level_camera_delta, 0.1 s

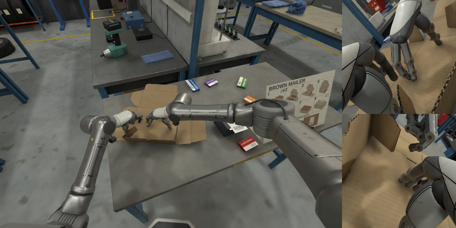R -65 682 498, -3 100 2, -97 -3 26, 104, tips 9 -11 132, 25 113 135, 6 115 135, -12 113 131. L -185 644 470, 19 96 22, -64 29 -71, 29, tips 15 -19 123, 16 -82 123, 7 -47 80, -11 -44 71. Base. Head 3 49. Camera 698, 0 76 65, 100 0 0

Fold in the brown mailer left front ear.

R501513499499500499500t501505501i500500500m499504500r500500500 L522501479501499499499t500499500i500500500m500500500r500500500 B500500500
